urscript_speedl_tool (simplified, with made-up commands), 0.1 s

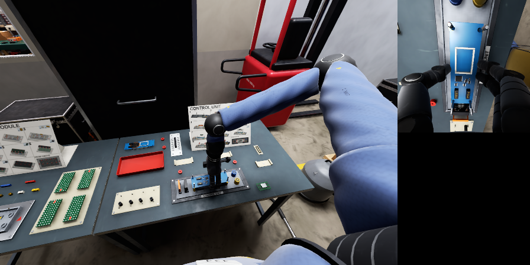R 68 720 403, 0 100 -2, 19 -2 -98, 55, tips 0 -39 176, 15 38 178, -15 38 178. Base. Head -12 43. Camera 780, 0 68 73, 100 0 0

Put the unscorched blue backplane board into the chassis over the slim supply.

speedl(in_tool([0.000, 0.000, 0.000, 0.00, 0.00, 0.00]), a=5)
rq_move(155)
set_thumb([0.000, -0.039, 0.000])
set_index([0.000, 0.038, 0.000])
set_middle([0.000, 0.038, 0.000])
set_base([0.000, 0.000, 0.00])
set_head([0.00, 0.00])
